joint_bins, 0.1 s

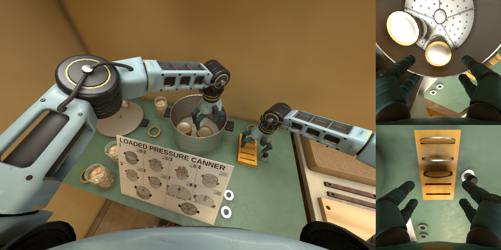R joints 65 64 -88 101 -105 73 -35, 445 -314 101, 0 0 -100, -28 -96 0, 79, tips 18 -47 131, 19 47 131, -19 47 131, -19 -47 131. L joints 100 -7 -111 63 -71 75 -5, 490 -82 228, 0 0 -100, 34 -94 0, 77, tips 19 47 131, 19 -46 131, -19 -47 131, -19 47 131. Torso joints 752. Base. Head 0 53. Camera 128 -2 684, 60 0 -80, 0 -100 0

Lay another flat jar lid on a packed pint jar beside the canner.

126 126 127 124 127 125 127 181 128 128 128 128 128 128 128 128 128 128 128 128 128 128 128 128 128 128 128 177 128 128 128 128 128 128 128 128 128 128 128 128 128 128 128 128 128 128
